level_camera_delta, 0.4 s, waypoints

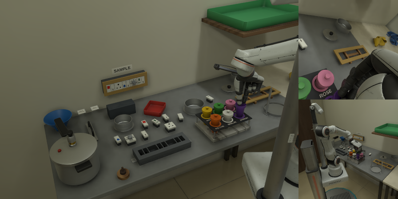R 396 685 1086, -1 100 0, 54 1 84, 2, tips 22 54 176, 33 75 177, 9 79 177, -14 60 80, -31 60 72. Base. Camera 842, -3 52 86, 100 6 0

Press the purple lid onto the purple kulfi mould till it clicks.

R501524500500500500498t500500500i500500500m500500500r500500500l501500500 B500500500
